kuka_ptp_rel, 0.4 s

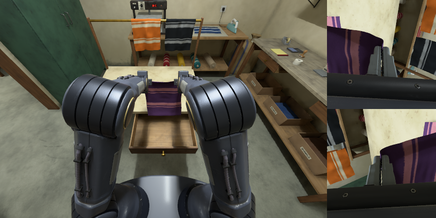R joints -58 45 -57 97 28 4 -100, 642 -100 1058, 83 -1 -56, -56 0 -83, 2. L joints -56 43 -55 98 20 3 -93, 643 106 1058, 83 0 -56, 56 0 83, 2. Torso joints 499. Base. Head 0 50. Camera 50 0 1509, 64 0 -77, 0 -100 0

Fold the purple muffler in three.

R: PTP_REL {A1 7.40, A2 3.87, A3 5.02, A4 -6.40, A5 -0.33, A6 1.85, A7 0.04}
R: GRIP(0.0)
L: PTP_REL {A1 6.98, A2 4.32, A3 4.70, A4 -6.30, A5 1.63, A6 1.86, A7 -1.32}
L: GRIP(0.0)
